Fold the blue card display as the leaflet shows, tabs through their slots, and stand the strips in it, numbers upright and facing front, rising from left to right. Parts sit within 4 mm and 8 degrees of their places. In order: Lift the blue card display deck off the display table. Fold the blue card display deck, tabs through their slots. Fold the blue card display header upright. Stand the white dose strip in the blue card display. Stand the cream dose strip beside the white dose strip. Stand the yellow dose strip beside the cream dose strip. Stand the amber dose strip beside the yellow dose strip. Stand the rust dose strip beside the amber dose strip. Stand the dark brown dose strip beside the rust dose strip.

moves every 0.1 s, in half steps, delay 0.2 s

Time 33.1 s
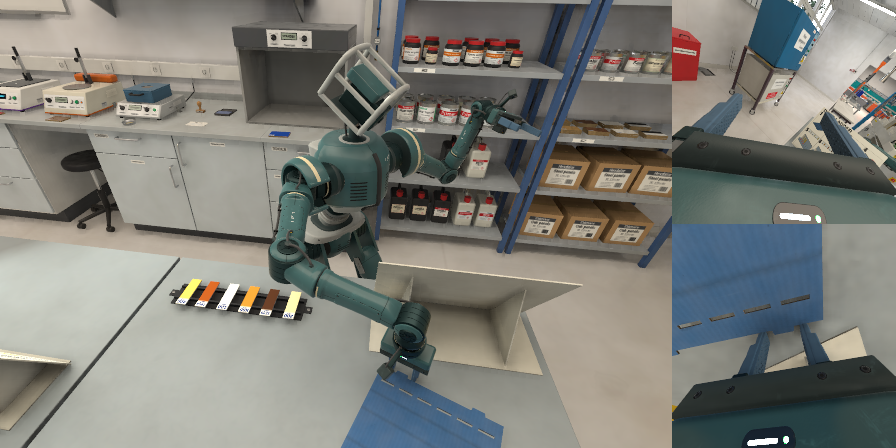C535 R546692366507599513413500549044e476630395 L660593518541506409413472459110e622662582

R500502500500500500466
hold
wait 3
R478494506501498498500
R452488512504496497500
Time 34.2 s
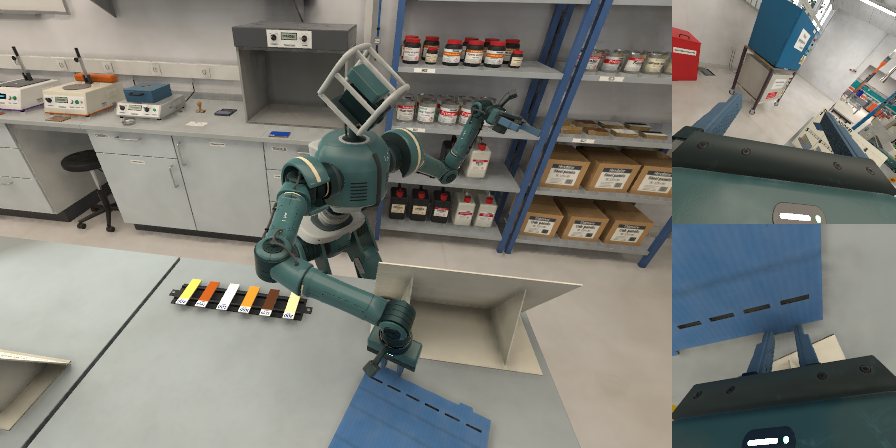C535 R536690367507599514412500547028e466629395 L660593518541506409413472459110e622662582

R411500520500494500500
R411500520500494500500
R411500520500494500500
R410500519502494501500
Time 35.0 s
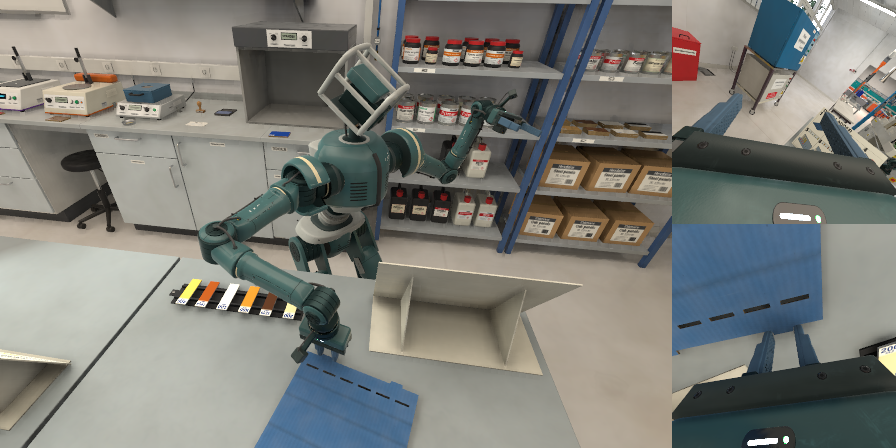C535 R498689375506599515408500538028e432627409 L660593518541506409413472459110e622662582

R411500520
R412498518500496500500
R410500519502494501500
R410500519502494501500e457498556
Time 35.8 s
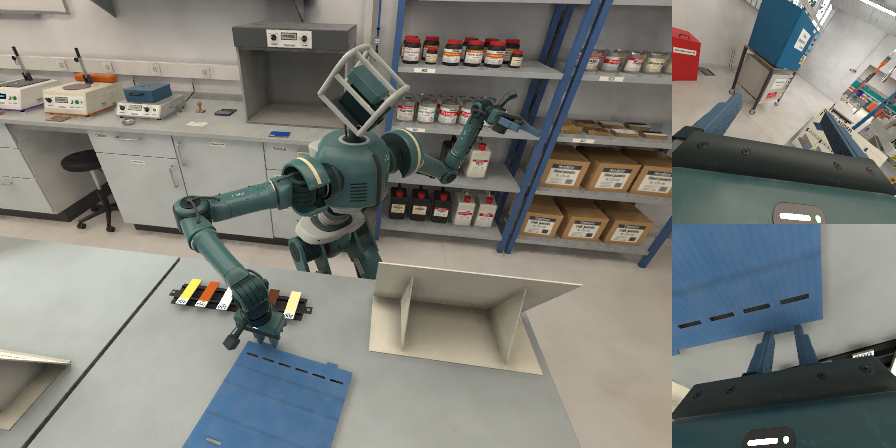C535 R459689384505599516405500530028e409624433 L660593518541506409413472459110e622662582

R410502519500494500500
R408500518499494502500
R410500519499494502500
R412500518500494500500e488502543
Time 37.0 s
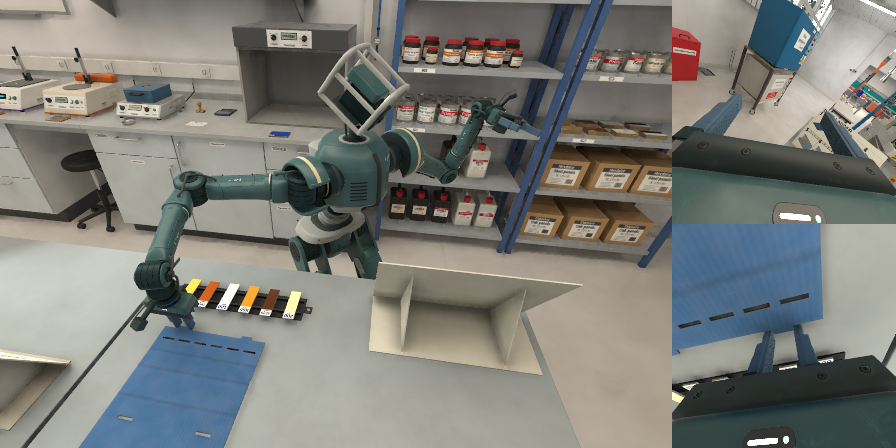C535 R401689396503599516401500517028e400621461 L660593518541506409413472459110e622662582

R471500507
R490500501
hold
hold
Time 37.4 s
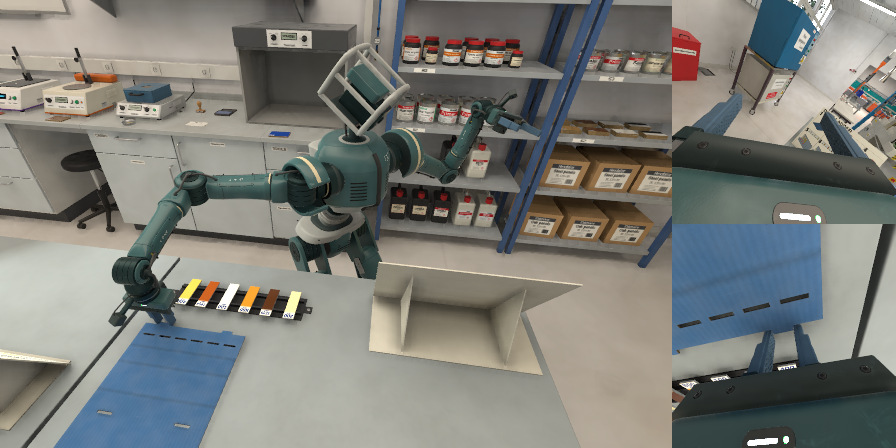C535 R389689399502599516401500514028e399621463 L660593518541506409413472459110e622662582

hold
hold
hold
R501500498
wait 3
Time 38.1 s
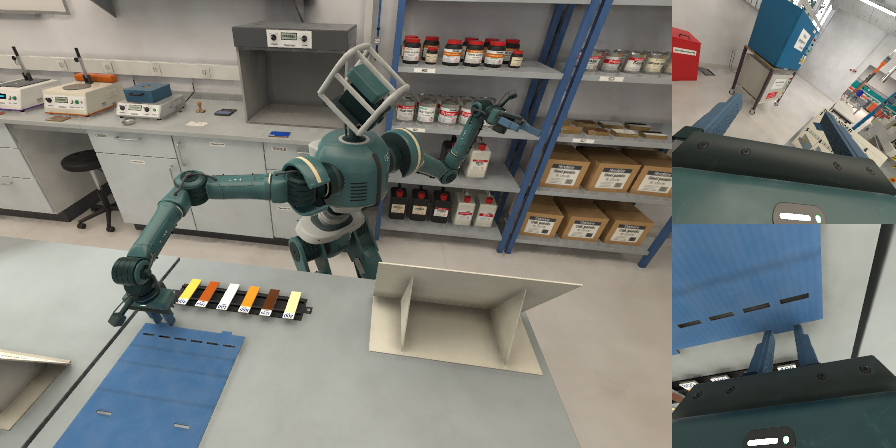C535 R389689398502599516401500514028e400621463 L660593518541506409413472459110e622662582

R503500499
R505500498
R508500498500498500500 B499499498
R509500496 B499498497
R512500495500498500500 B499497496
R516500491501498498500 B499496495
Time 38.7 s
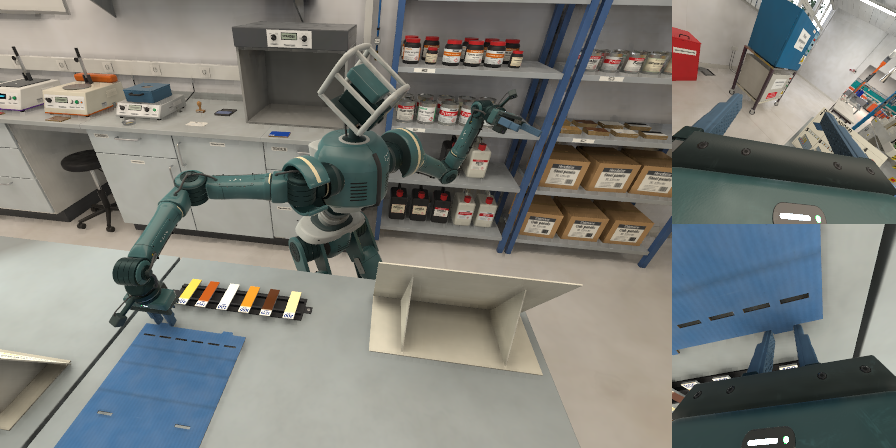C535 R390689398502599516401500514028e399621463 L660593518541506409413472459110e622662582

R519500490500496500500 B498496493
R522500489500496500500 B498496492
R526500489500496500500 B497495492
R530500487500496500500 B497494491
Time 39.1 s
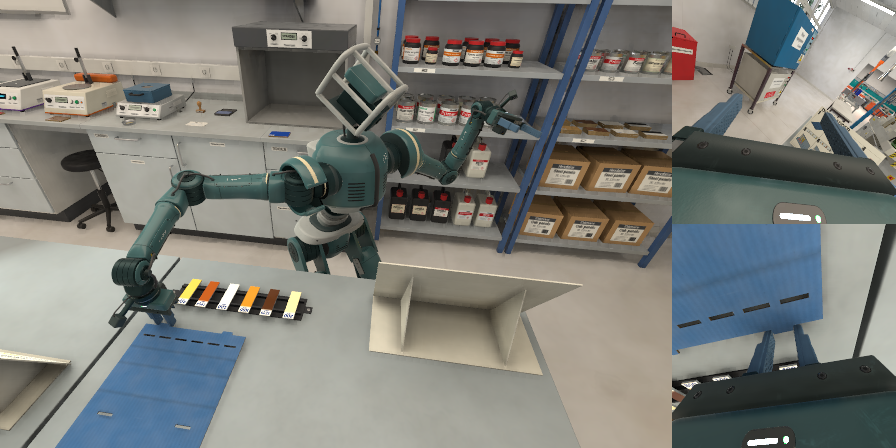C535 R389690398502599516401500513028e397621463 L658593515540506408413472460110e622662580

R531500485500496500500e501504489 B497493490
R534500484500496500500e502506485 B497493488
R537500482500496500500e502508485 B496492488
R539500483500494500500e502502483 B496492487
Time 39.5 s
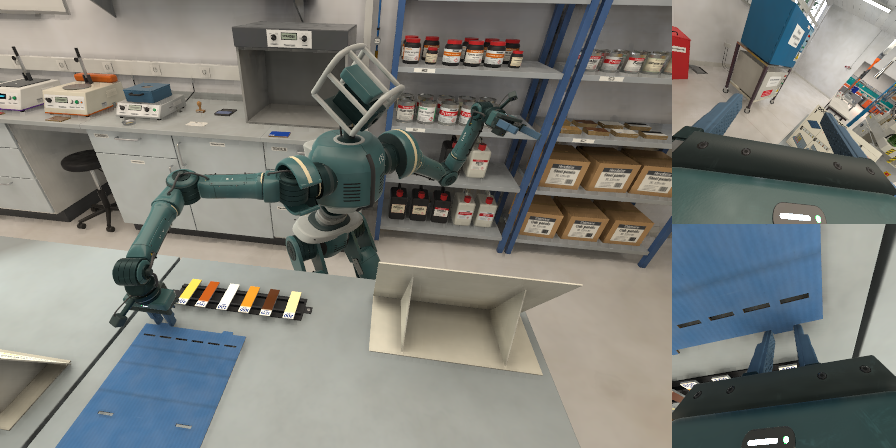C535 R389690398502599516401500513028e393621463 L656593510537506407411472463110e620662576

R542500482500494500500e503502479 B496491486
R547500480501494498500 B496491484
R548500479501494498500 B495490484
R551500478500492500500 B495490483
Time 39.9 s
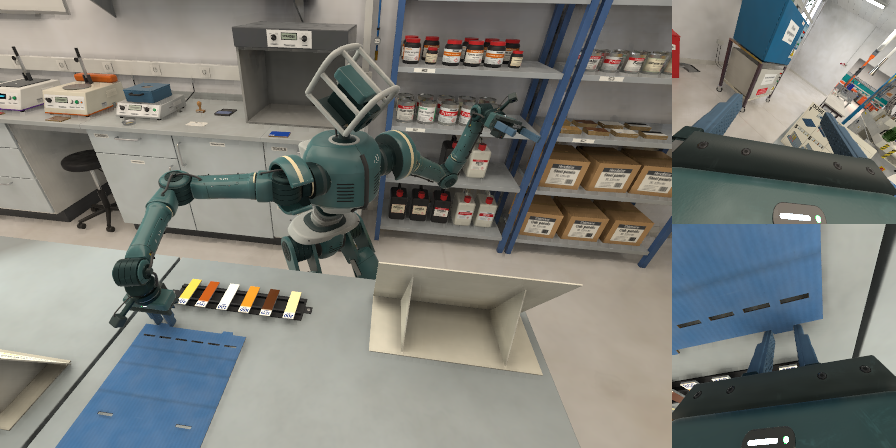C535 R390690398502599516401500513028e388622463 L651593504533506406410472466110e619662571

R554500477500492500500 B495489483
R557500475500492500500 B495489482
R558500473500492500500 B494488481
R560500474498492499500 B494488480
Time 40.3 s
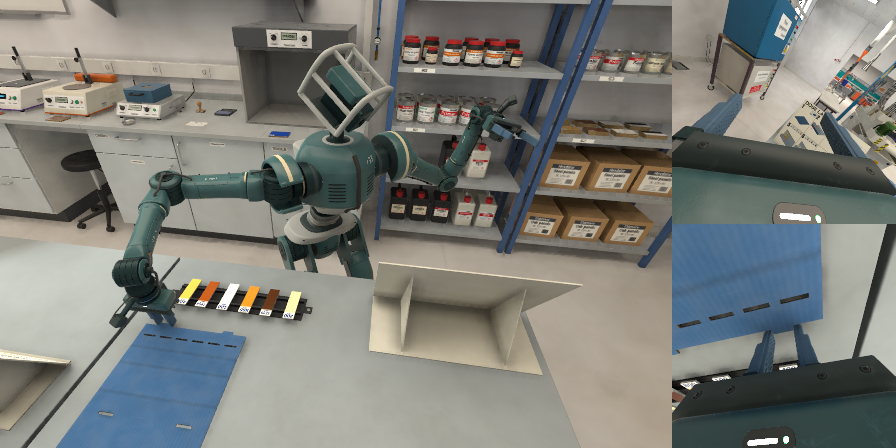C535 R390690398502599516401500513028e381622463 L646593495529506404408472471110e617662564

R560500474498492499500 B494487480
R563498473500492500500e508510461 B494487479
R564498471500492500500 B493487478
R567500470500492500500 B493486478
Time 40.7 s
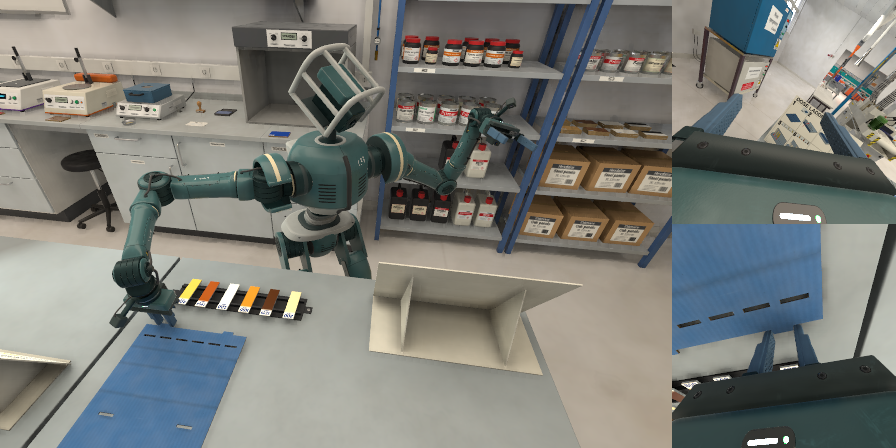C535 R390690398502599516401500513028e373622462 L639593487524506403407472476110e613662557

R571500471500490500500 B493486478
R570500468499490497500 B493486477
R572500469501490498500 B493486476
R572500469500490500500 B493485476
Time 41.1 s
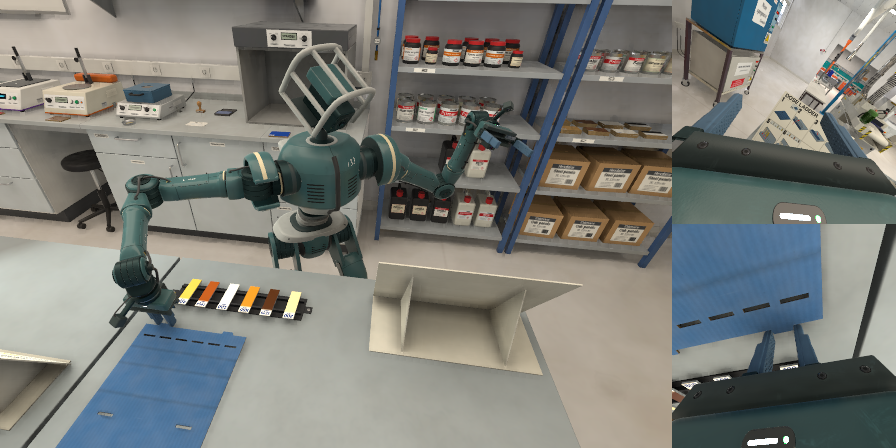C535 R390690398502599516401499513028e365624459 L629593477516506402406472483110e609662548

R574500470500490500500 B493485476
R574500470500490500500 B493485476
R575500468500490500500 B493485475
R576500466498490499500 B492484475
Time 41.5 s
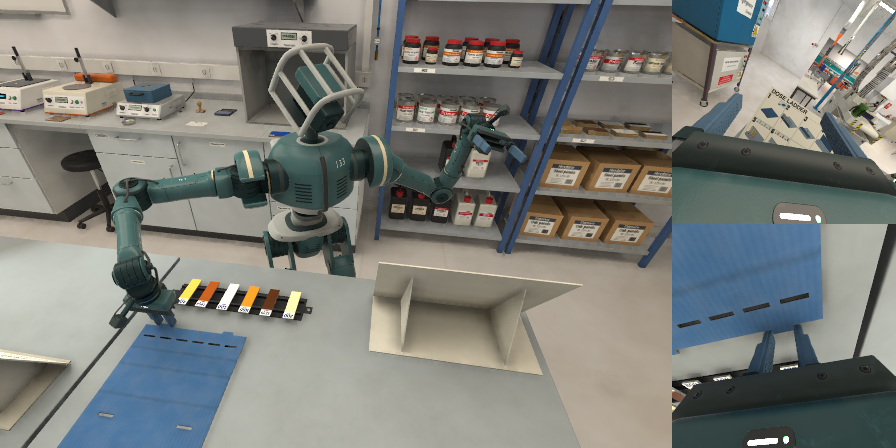C535 R390690398502599516401500513028e358625457 L619593466509506401405472489110e604662540

R576500466498490499500 B492484475
R576498466500490500500 B492484475
R576498466500490500500e532498438 B493485475
R577500467500490500500e537500441 B493485475
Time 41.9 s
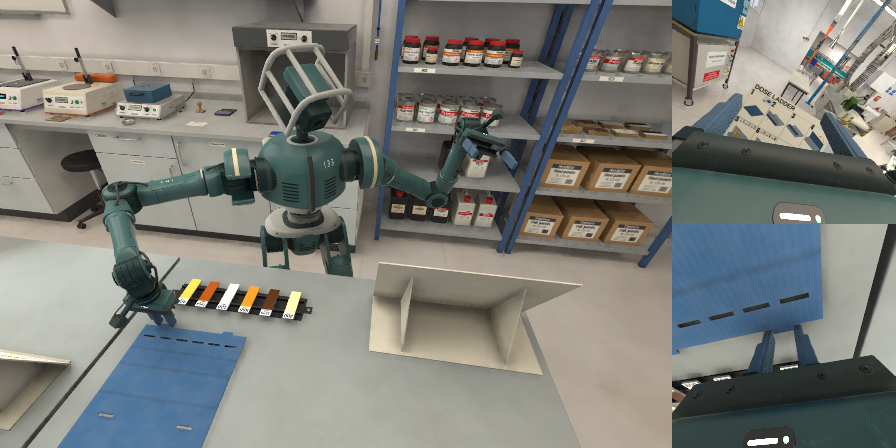C535 R390690398502599516401500513028e351627454 L608593457502506400404472497110e598662531

R577500467498490499500e537500441 B492484475
R577502467498490499500e542504441 B492484474
R576498466500490500500 B492484474
R575498468500490500500 B493485475
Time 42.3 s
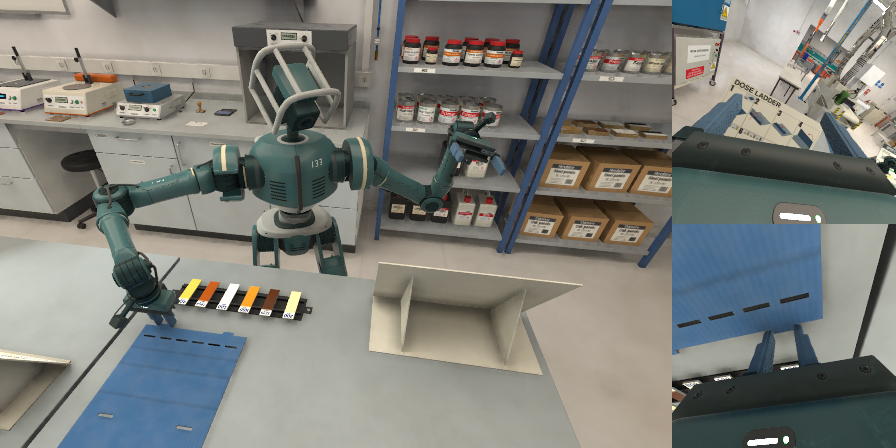C535 R390690397502599516401500513027e347627451 L596593448494506400404472504110e592662523

R575500468500490500500 B493485476
R575500468498490499500 B493485476
R572500469498490499500 B493485476
R572500469500490500500 B493485476
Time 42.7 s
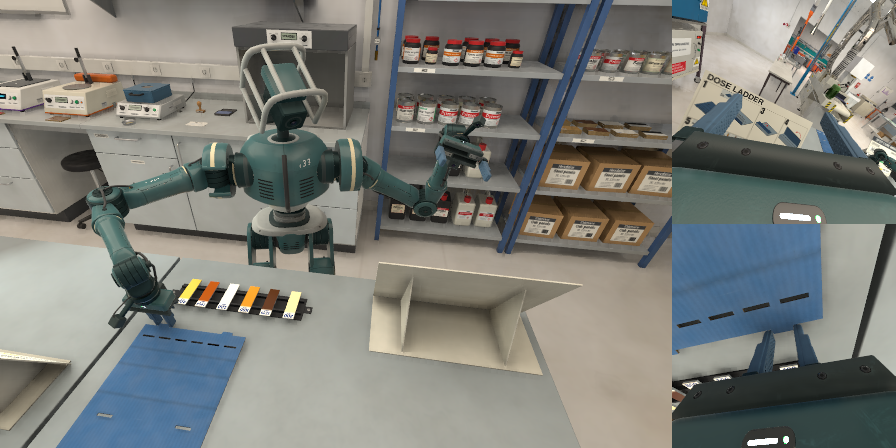C535 R390690397502599516401500513027e344628449 L583593440487506401405472511110e585662515

R572500469500490500500 B493486477
R569500470500490500500 B493486477
R567498470498492499500 B493486478
R567498470498492499500 B493486478
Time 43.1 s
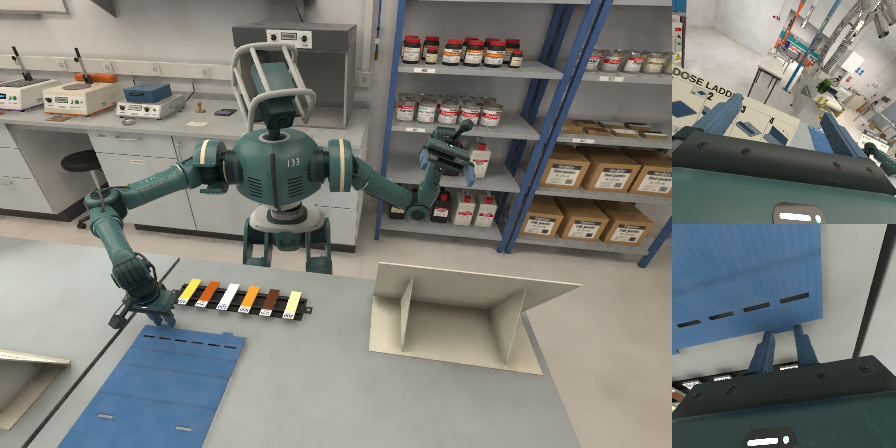C535 R390690397502599517401500513027e343629448 L570593434479506402406472518110e577662508

R566500472500492500500 B493487478
R563500473499492502500 B494487479
R560500474497492501500 B494487480
R560500474498492499500 B494488480
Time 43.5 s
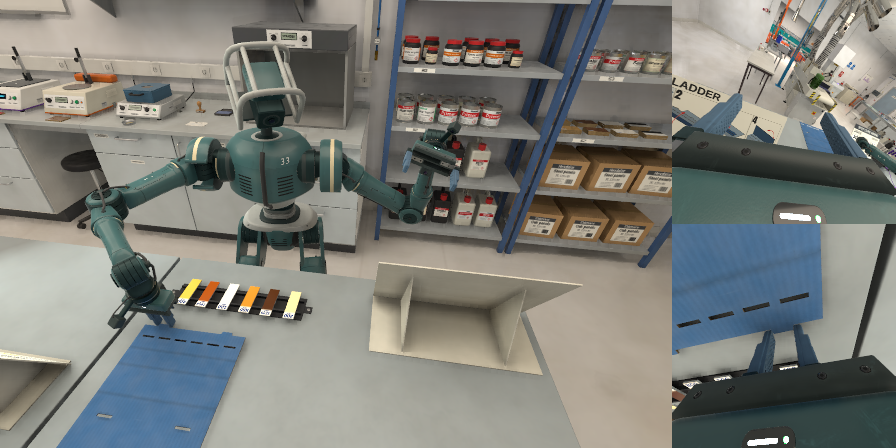C535 R390690397502599517401500513027e344630448 L558593429473506404407472524110e570662503

R557500475500492500500 B494489481
R555498475500492500500 B495489482
R552500476500492500500 B495489483
R549500477498494499500 B495489483
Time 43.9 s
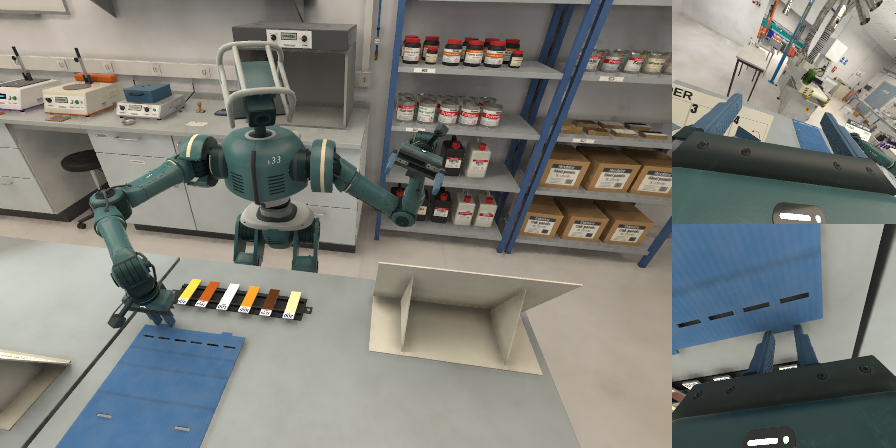C535 R390690397502599516401500513027e345630450 L547593425467506406409472530110e563662498

R547500480498494499500 B495490484
R546498479500494500500 B496491485
R543500480500494500500 B496492487
R539500483499494502500 B496492487
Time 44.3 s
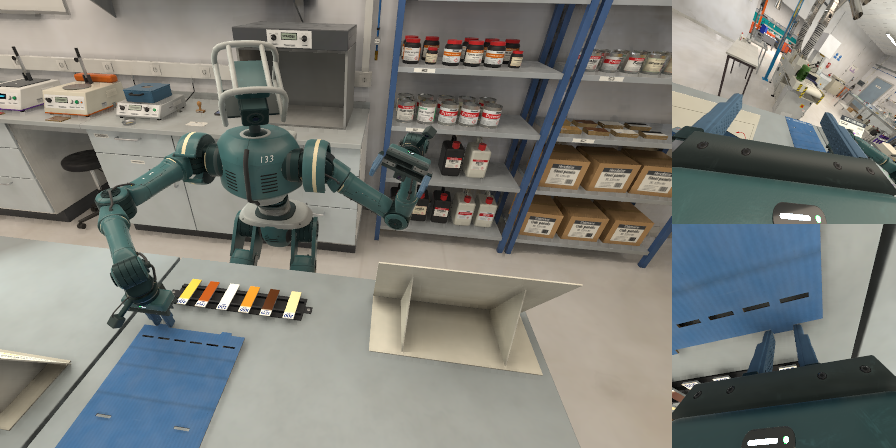C535 R389690397503599516401500513027e348630452 L537593422462506408410472535110e557662494

R536500485499494502500 B496492488
R533500486500496500500 B497493489
R531500485498496499500 B497494490
R528500486 B497494491
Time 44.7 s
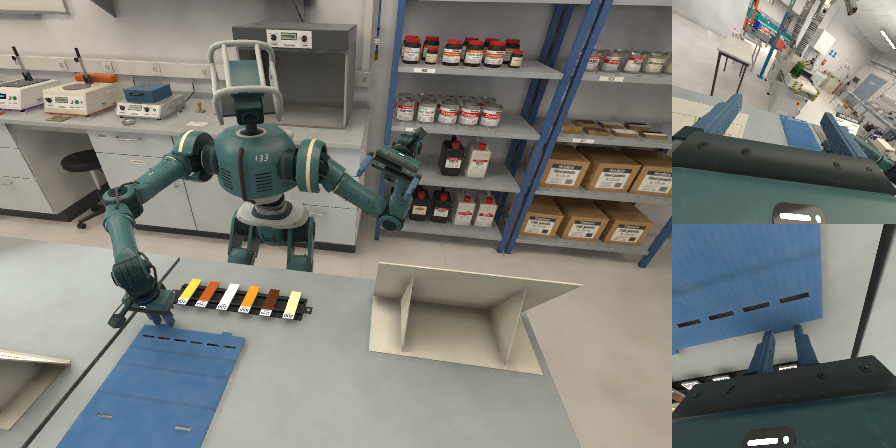C535 R390690397502599516401500513027e352630454 L529593420459506409412472538110e553662491

R525498488500498500500 B498495492
R521500491500498500500 B498495493
R518500492 B498496493
R515500494500498500500 B498497495
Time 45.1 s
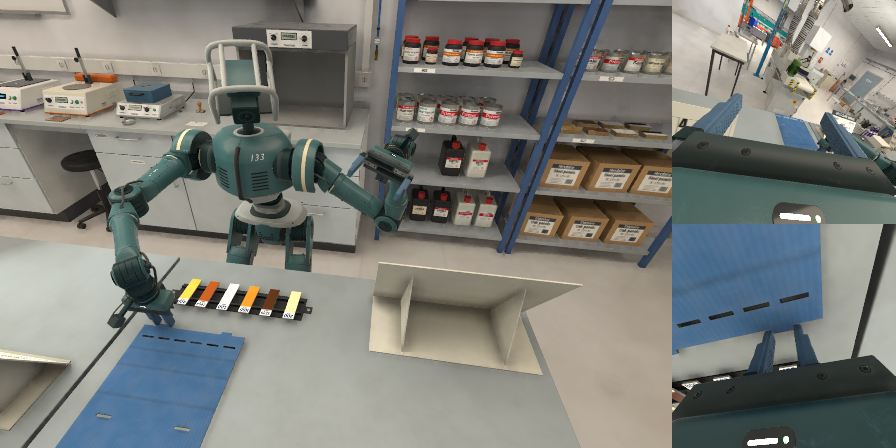C535 R390689397502599516401500513027e355630456 L524593419456506410413472540110e549662490

R512500495 B499498496
R510500494500498500500 B500498497
R506500497
hold
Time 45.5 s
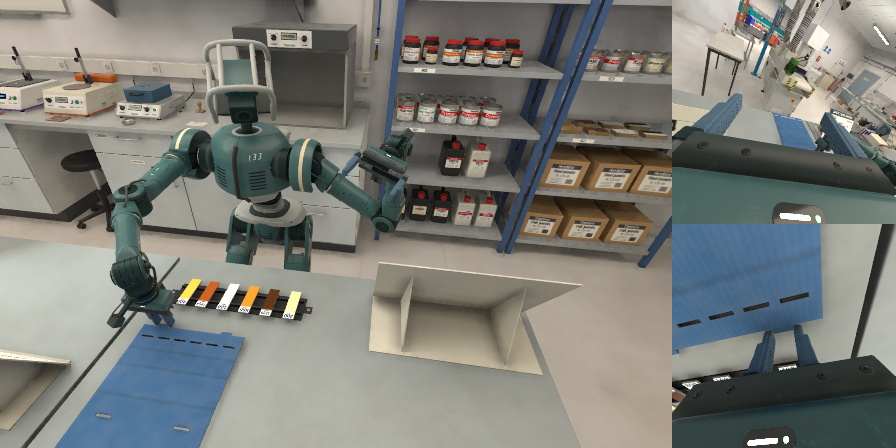C535 R390690398502599516401500514027e357630457 L521593419455506411414472542110e547662489

hold
hold
hold
hold
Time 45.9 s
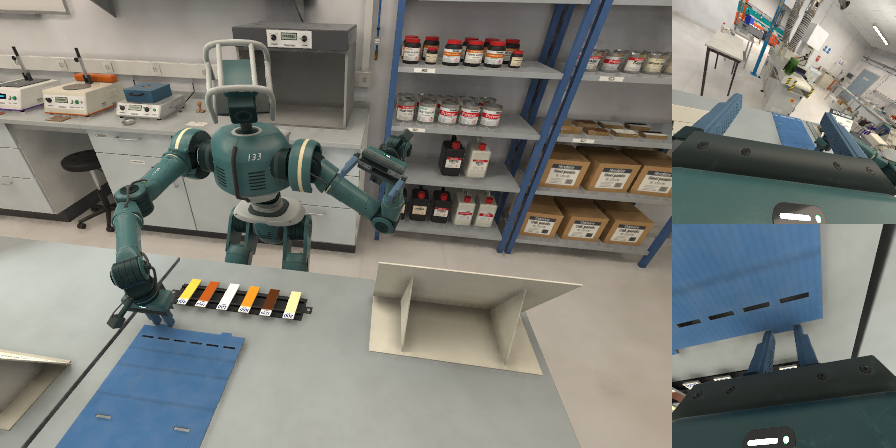C535 R390690397502599516401500513027e358630457 L520593418455506411414472542110e547662488

L497500501
L493500501498504499500
R500500500 L486498504496508498500
L478496506495512497500e502500505
L470494509494514499500e504498509
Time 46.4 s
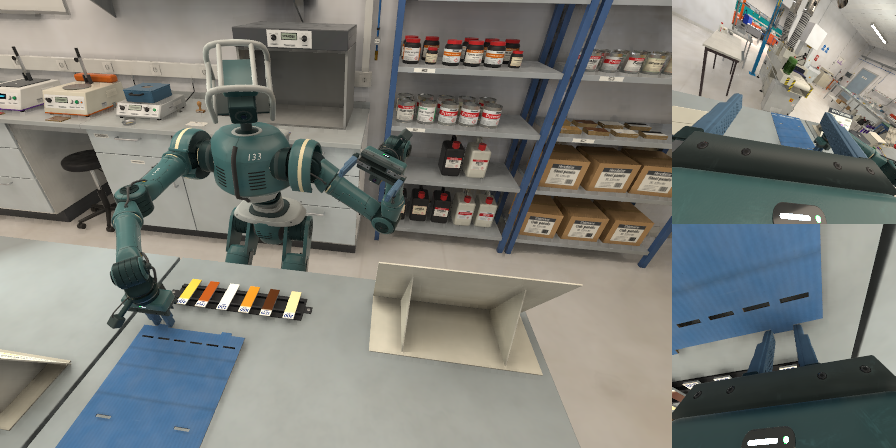C535 R390690397502599516401500513027e358630457 L519593419453506412414473544110e547662488

L464494512492518498500e502500508
L456492517490522497500e502500505
L450490520488526498500e502500508
L447488526486530501500e502502508
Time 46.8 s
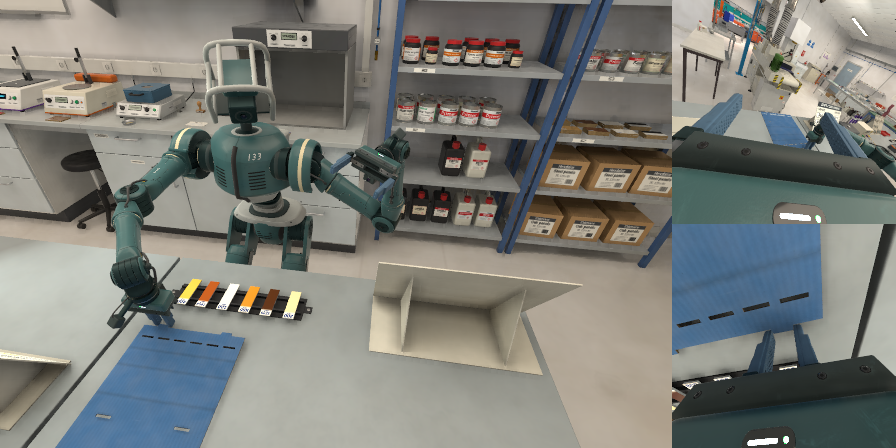C535 R390690397502599516401500513027e358630457 L512592421443502418420477555110e547662489

L447486530486532504500e502502508
L445484534485534506500e503500511
L445480538484534509500e504500514
L449476543482534513500e504502514
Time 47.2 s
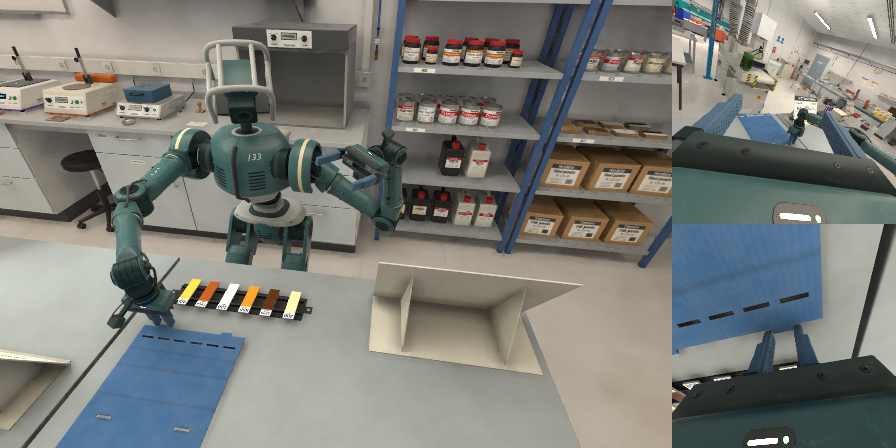C535 R390690397502599516401500513027e358630457 L501589427426494433434483574110e547662491

L457472545483534518500e502500513
L464468544486532522500e502500513
L472466542487530527500e503498515
L481462539490528531500e505498516
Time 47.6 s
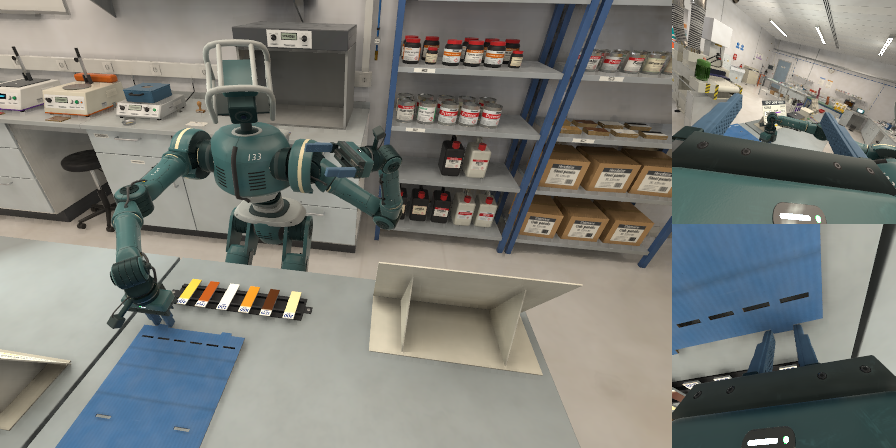C535 R390689397502599516401500513027e358630457 L490583436414478455457488589110e548662494

L490460531492526535500e504498514
L503460520498522537500e504498514
L512462507505516541500e505498516
L519466495511512543500e504498518
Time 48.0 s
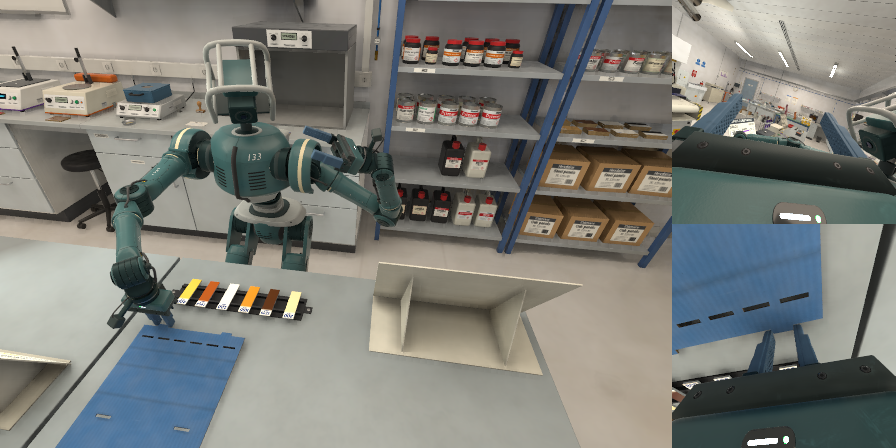C535 R390690397502599516401500513027e358630457 L487575443415455475478487597110e549661497

L525474480517506544500e504498518
L529484464523502540500e504498518
L531500448530500537500e505496516
L528514438536498534500e505494516
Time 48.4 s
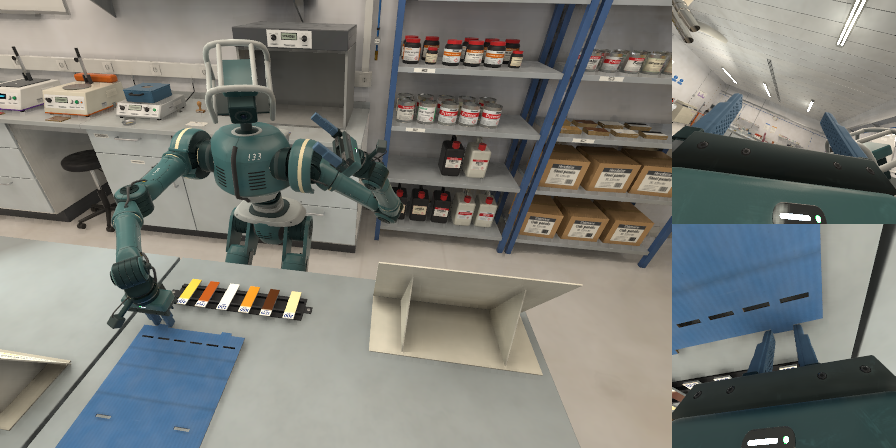C535 R390690397502599516401500513027e358630457 L491569440431433474491472596110e550661501

L523530428543494530500e505496516
L516548426547494523500e504494518
L507566426550496516500e504494518
L498580428553498511500e505492516
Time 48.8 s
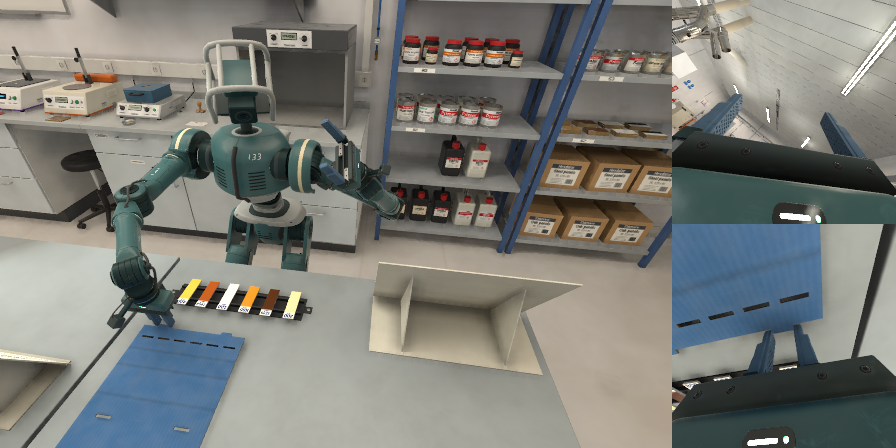C535 R390690397502599516401500513027e358630457 L496572428447427456498449586110e551659504

L487594436556500506500
L478604449557504500500e504492514
L468612462557508497500e506490517
L460616478554514493500e506488515
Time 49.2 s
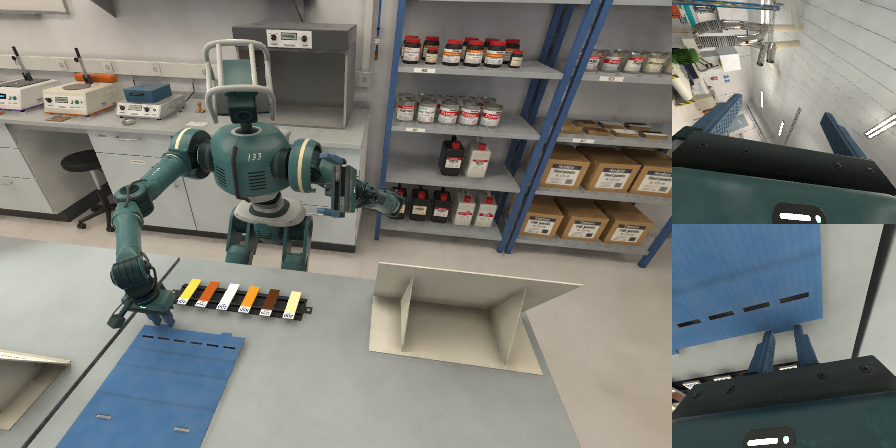C535 R390690397502599516401500513027e358630457 L496589413454446430503420560110e552658508

L455614494550518491500e504490514
L450608507547522489500e504490509
L447602521544524490500
L449592534541526493500
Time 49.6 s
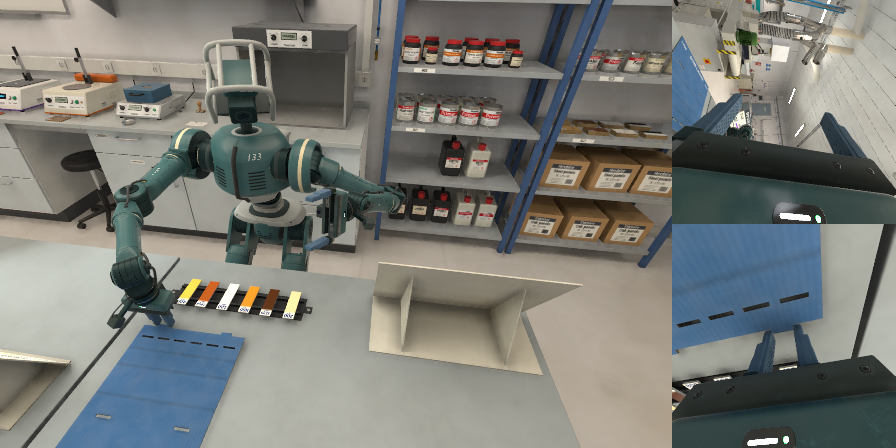C535 R390690397502599516401500513027e358630457 L487616408443483420502402520110e553656511

L451582544536528493500e503492511
L452572549532530495500e504490509
L455560553530528496500e503490506
L459548553524528497500e503492504
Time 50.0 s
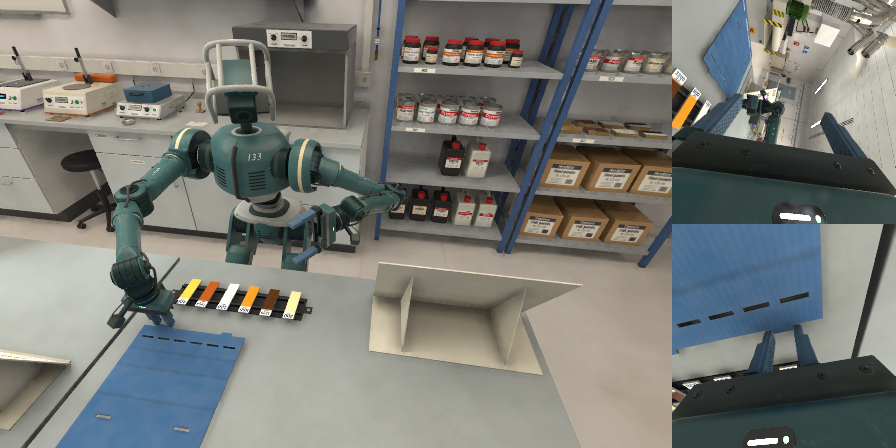C535 R390690397502599516401500513027e358630457 L477634414430506429498400494110e554655513

L464538553521528500500e503494504
L470530550518524501500e501494503
L475522546515522502500e503494504
L480516541512520502500e501494503
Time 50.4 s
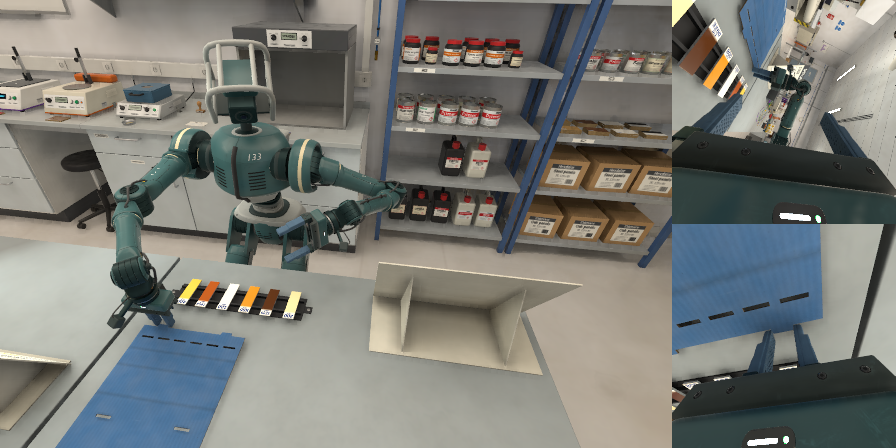C535 R390690397502599516401500513027e358630457 L467646427416520450493404474110e554653515

L483512534511516501500e501496503
L487508527508512502500e501498503
L492504518505508503500
L495502509502506501500
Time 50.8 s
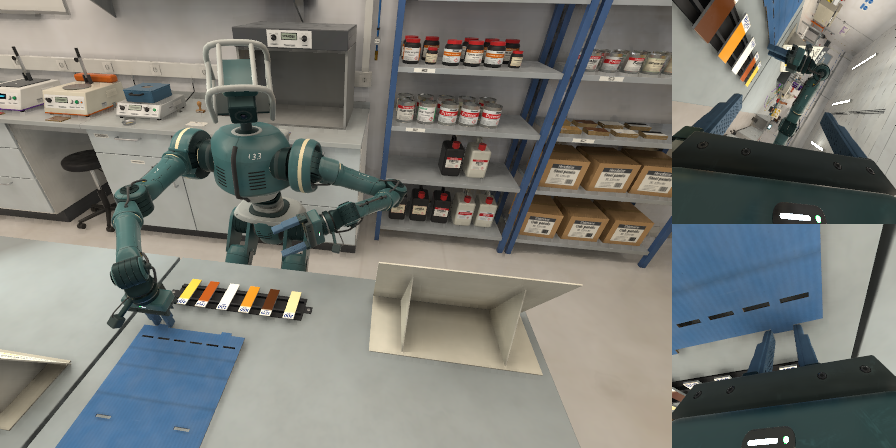C535 R390690397502599516401500513027e358630457 L463649435410522463490406467110e554652516

L498500504
hold
hold
hold
R499488522503502499500 L496504498502504501460
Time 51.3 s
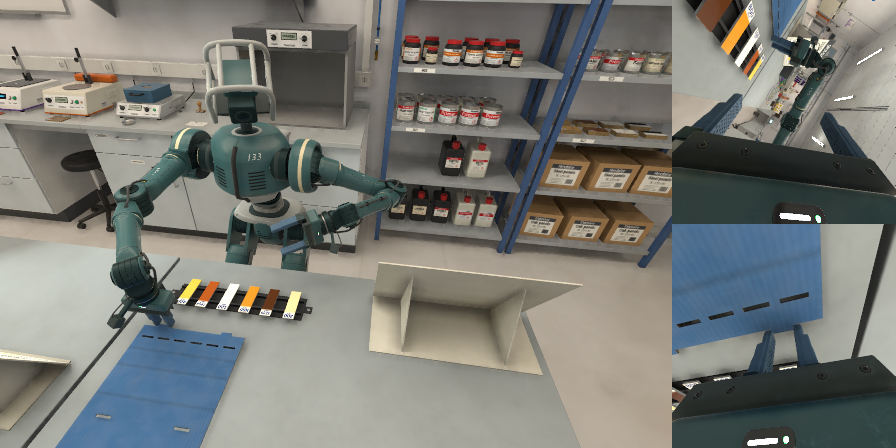C535 R390690397502599516401500513027e358630457 L462649437408522467490406466110e554652516

R499476547507506499500 L490506497503510504460
R498468565511508497500 L484508496503516506460
R500464575514508496500 L480512496505520507460
R499460577515508497500 L478514495505522507460
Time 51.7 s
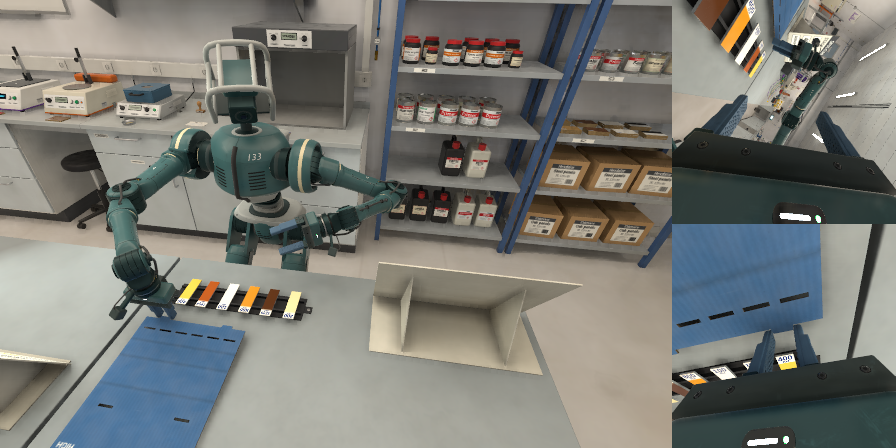C535 R390686404503598519401500516027e352629458 L460650437406521472490407465093e555652514

R499460577514508499500 L478514495504524509461
R499460580514508499500 L479516493504524509500e489514446
R500460578514508496500 L476516494504524509500e477534446
R499460577514508496500 L476514494506526510500e468552450
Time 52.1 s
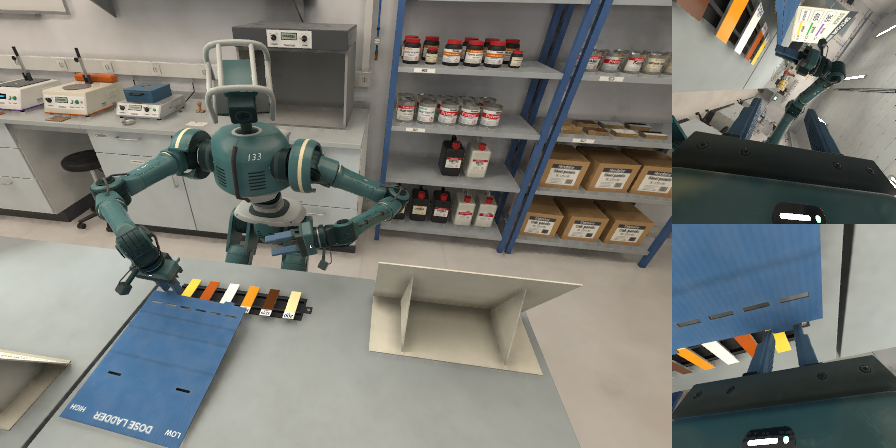C535 R389678420506596528402500522027e339627462 L456653436402515489490407464057e555652503

R499460577515508497500e460472523 L478514495506526510500e459560454
R498460579514508499500e461468524 L478516495504526509500e452564455
R499460577514510499500e463480525 L478516495505526507500e452554455
R500460578515510497500e466490525 L476514494507524508500e454540454
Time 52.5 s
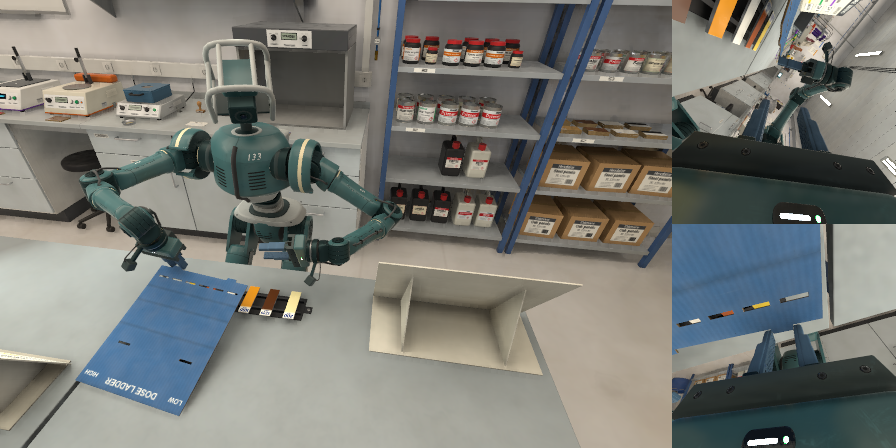C535 R389669436510593536404499528027e330624467 L451657434401508509489408463040e548662492

R500460578515508497500e469492524 L478514495504524509500
R499460577514508496500e467490527 L481512494504522509500
R498460574513508498500 L483510493503520506500
R498466565513506498500 L488508498503516504500
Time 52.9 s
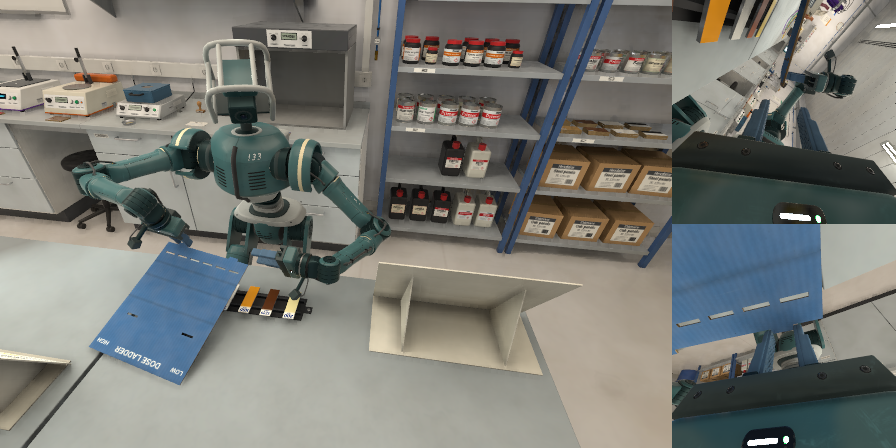C535 R389661453514589544406498534027e322621472 L446660433404500527489409461040e538671483

R500474550510504499500 L492506498503510504500
R501484528505504498500
R501494510503502499500
L500500500
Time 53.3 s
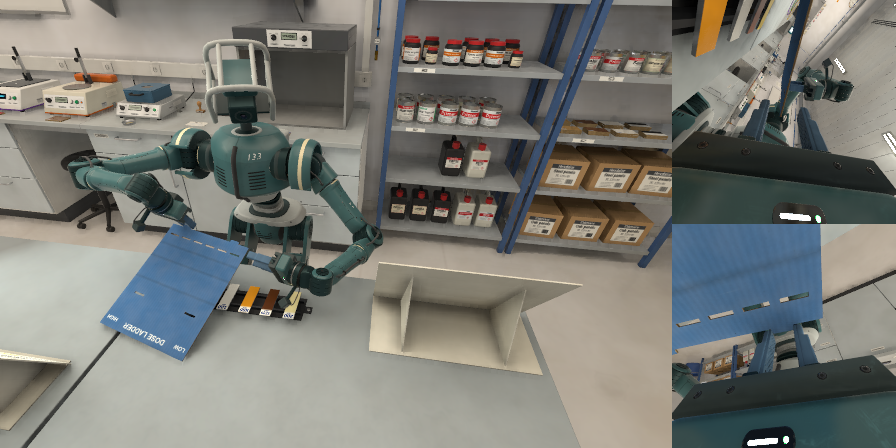C535 R389654465517585550407497538027e316619477 L443661432407496537488409460040e531675477

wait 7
R502500501
hold
hold
hold
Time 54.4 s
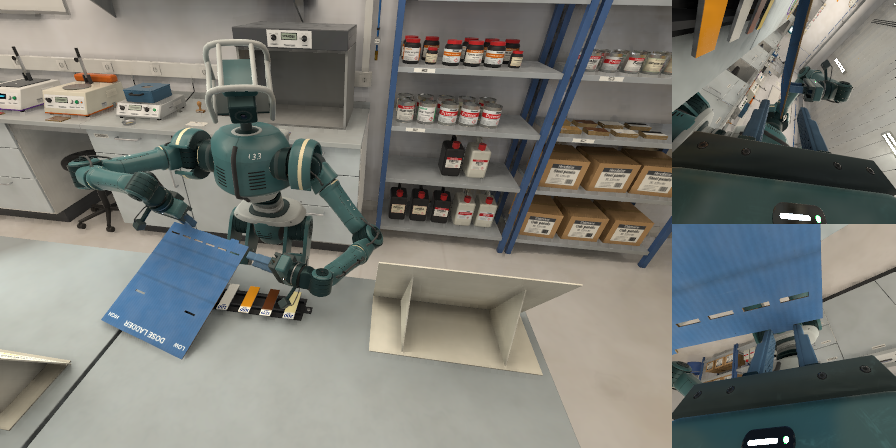C535 R389654466518585550408497538027e316619478 L443661432407496537488409460040e531675477

L476498507500502500486
L452496517501502498500
L432496524
L426498530e475514488
L434498528
